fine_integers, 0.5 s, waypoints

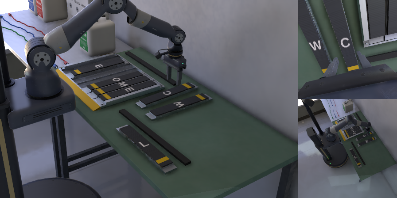R 629 -163 81, 0 -1 -100, -4 100 -1, 59. Base. Camera -513 -1577 1026, 50 71 -50, 82 -57 2
62883,-16289,8079,665,-31383,91,5940,0,0,0

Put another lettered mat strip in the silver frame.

60081,-16341,3478,527,-31378,62,5940,2,4,0
